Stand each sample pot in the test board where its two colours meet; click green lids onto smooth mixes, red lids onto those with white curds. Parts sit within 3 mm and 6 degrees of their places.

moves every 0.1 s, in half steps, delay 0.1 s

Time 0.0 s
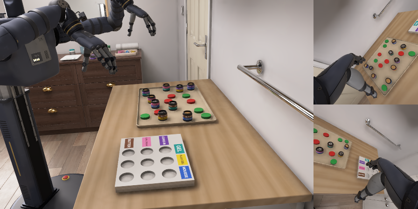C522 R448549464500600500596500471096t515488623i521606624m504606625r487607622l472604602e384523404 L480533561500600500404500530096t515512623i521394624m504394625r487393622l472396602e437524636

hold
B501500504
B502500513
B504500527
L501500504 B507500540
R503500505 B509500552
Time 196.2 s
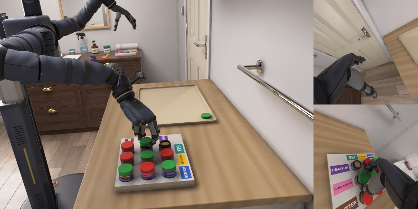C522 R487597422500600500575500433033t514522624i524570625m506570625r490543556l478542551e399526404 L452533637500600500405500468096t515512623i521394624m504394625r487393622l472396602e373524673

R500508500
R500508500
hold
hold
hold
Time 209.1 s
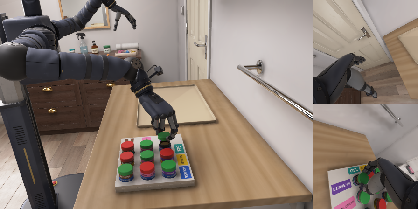C522 R502594422500600500574500433033t516522624i524570625m506570625r489543556l478542551e411527406 L452533637500600500405500468096t515512623i521394624m504394625r487393622l472396602e373524673

R500520500t502520495i499490498m500491497
R500518500
R500514500
R500510500
R500506500
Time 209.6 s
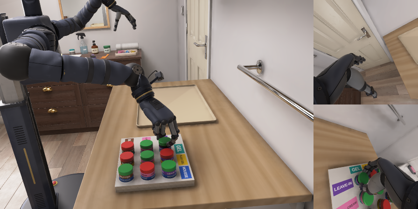C522 R502598422500600500574500433033t516523624i524571626m506570625r489543556l478542551e412527406 L452533637500600500405500468096t515512623i521394624m504394625r487393622l472396602e373524673

R500506500
Rt501519496
hold
hold
Rt501509498i499495499m500496499
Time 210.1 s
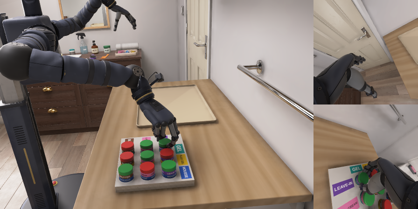C522 R502598422500600500574500433034t515522624i524571626m506571625r489543556l478542551e412527406 L452533637500600500405500468096t515512623i521394624m504394625r487393622l472396602e373524673

Rt500500499i500501500m500499500
Rt500499500i500502500m500501500
Rt500498500i500503500m500503500
Rt500497500i500504500m500504500
Rt500494500i500507500m500507500r500499502l500499501
Rr501497503l500500503
Rt500497500r500498506l500499503
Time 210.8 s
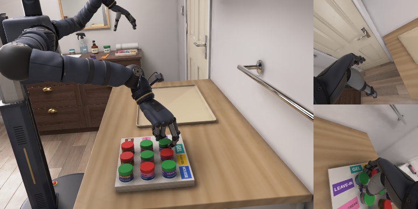C522 R502598422500600500574500433046t515516624i524578626m506577625r490542557l478541552e412527406 L452533637500600500405500468096t515512623i521394624m504394625r487393622l472396602e373524673

Rr500499504l501498505
Rm501500500r500500503l501498504
Rr500500502l500500503
Rr500500502l500500502
R500496500r500500502
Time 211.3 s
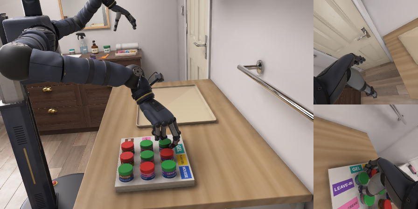C522 R502598422500600500574500433050t515514624i524579626m507579625r490540563l478540558e412527406 L452533637500600500405500468096t515512623i521394624m504394625r487393622l472396602e373524673

R500492500r500500502l501500501
R500486500r500500502l501500501e497506497
R500480500e495504497
R506480493499500498500e497502497
R519484482495500495500e502500499
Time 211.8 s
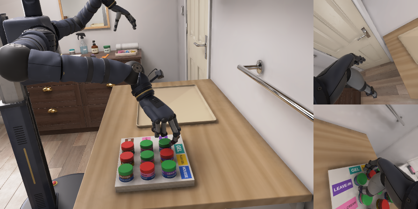C522 R502594422501600500574499433050t515514624i524579626m507579625r490540566l479539559e411528406 L452533637500600500405500468096t515512623i521394624m504394625r487393622l472396602e374524673

R524492477493500494500e510500502
R523500479494500492500e512500503
R518506484493500494500e508502502
R510506492
R503508497
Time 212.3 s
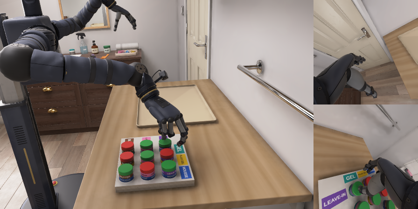C522 R508594417505600494574492433050t515514624i524580626m507579625r490540566l479539559e414528406 L452533637500600500405500468096t515512623i521394624m504394625r487393622l472396602e373524673

R500508498
R500510500
R498516500
R498526500
R499536498500500500500
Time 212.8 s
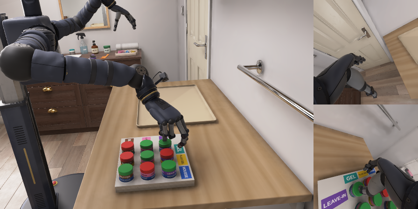C522 R508596417506600495574492433049t514515624i524580626m507579625r490540566l479539559e414528406 L451533637500600500405500468096t515512623i521394624m504394625r487393622l472396602e373524673

R501538496
R499538496t502498501
R501538494
Rt503496502
hold
